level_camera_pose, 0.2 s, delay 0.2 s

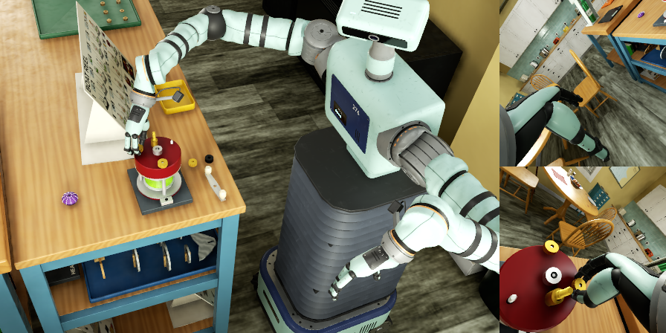R -205 1035 1022, 1 100 1, -42 1 -91, 16, tips 11 26 104, 21 54 105, 6 56 105. L 279 940 584, 0 100 0, 92 0 39, 81, tips 13 10 103, 18 -89 104, 3 -90 105. Base. Camera 1188, 6 73 68, 100 -8 0
R449759505501600501458501409016t500500500i500500500m500500500 L570735396500600500592500539081t500500500i500500500m500500500 B500500500

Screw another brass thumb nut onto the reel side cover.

R449759505501600500402501482002t504506498i498496499m499495499
